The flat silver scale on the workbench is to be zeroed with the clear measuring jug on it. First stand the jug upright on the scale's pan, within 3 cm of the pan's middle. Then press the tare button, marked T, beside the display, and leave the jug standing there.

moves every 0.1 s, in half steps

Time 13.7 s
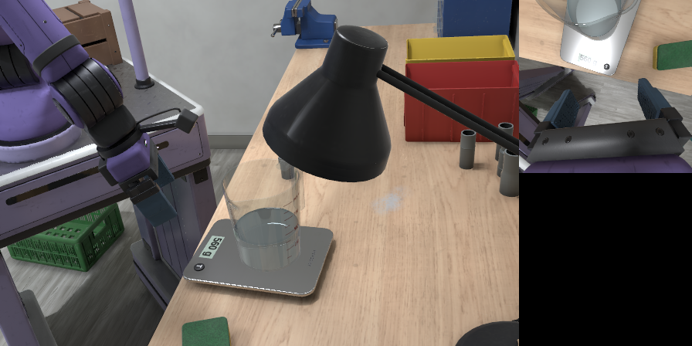C531 R451622434534594506518500402094e376493463

hold
hold
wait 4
R502496501
hold
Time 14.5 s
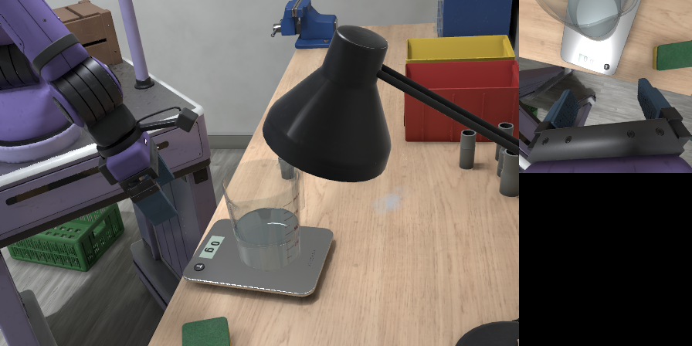C531 R451621434534594506518500402094e376493463

hold
hold
hold
hold
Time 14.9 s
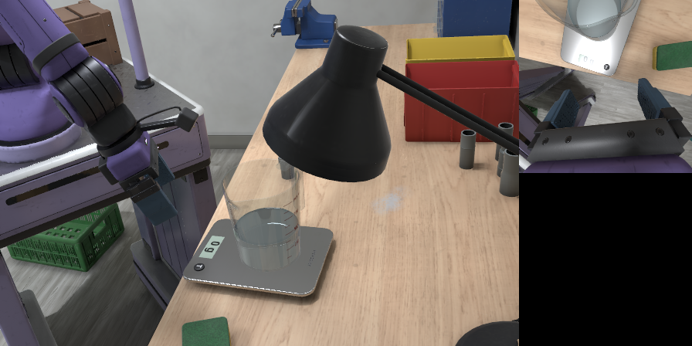C531 R451621434534594506518500402094e376493463

hold
hold
hold
hold
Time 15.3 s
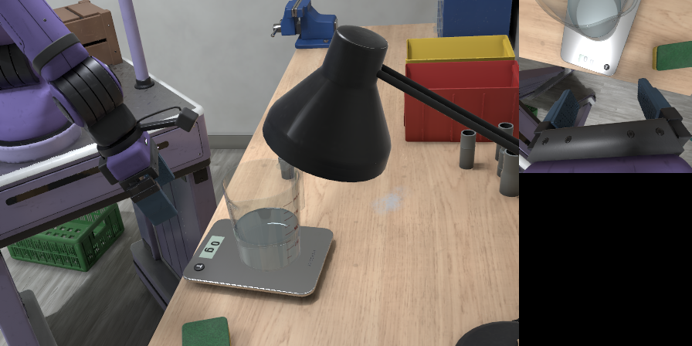C531 R451621434534594506518500402094e376493463

done
